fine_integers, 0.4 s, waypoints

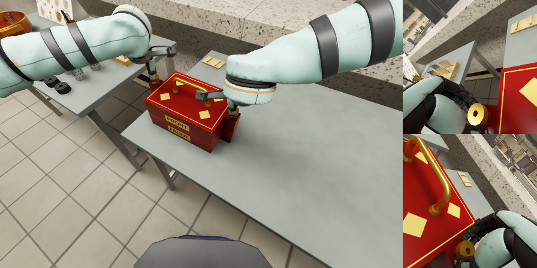R 507 -65 141, -1 1 -100, 98 -19 -1, 21, tips 13 23 104, 20 55 105, 5 58 105. L 643 183 141, -1 0 -100, -95 -32 1, 26, tips 12 -18 104, 20 -58 106, 5 -55 105. Base. Camera 203 5 473, 56 3 -83, 4 -100 -1
50706,-6496,14124,-24186,-19919,9,2093,1267,2287,10396,2016,5456,10509,525,5823,10529,64344,18274,14063,25455,-18281,-100,2618,1231,-1761,10447,1984,-5812,10571,534,-5467,10548,0,0,0

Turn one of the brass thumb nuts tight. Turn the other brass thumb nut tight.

50823,-6639,14081,-30690,-6870,41,593,1423,3422,10138,1916,4856,10309,525,4923,10229,64499,18292,14060,14509,-27779,-94,711,1373,-3146,10194,1930,-4810,10292,533,-4888,10245,9,-18,-6
